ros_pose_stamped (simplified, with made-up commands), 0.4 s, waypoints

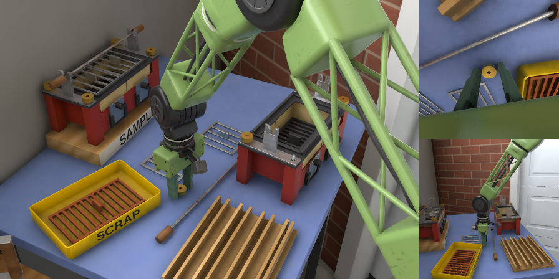R 878 171 5, -1 0 -100, -48 88 0, 37. Base. Camera 66 416 797, 74 -29 -60, -35 -93 1
pose: {position: {x: 0.8777, y: 0.1710, z: 0.0053}, orientation: {x: 0.246, y: -0.969, z: -0.002, w: 0.002}}
gripper: {position: 0.0367}
base: {forward: 0.0000, left: 0.0000, turn_left: 0.000}

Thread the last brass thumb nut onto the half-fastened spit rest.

pose: {position: {x: 0.8779, y: 0.1713, z: 0.0037}, orientation: {x: 0.245, y: -0.970, z: 0.002, w: 0.001}}
gripper: {position: 0.0000}
base: {forward: 0.0000, left: 0.0001, turn_left: 0.000}
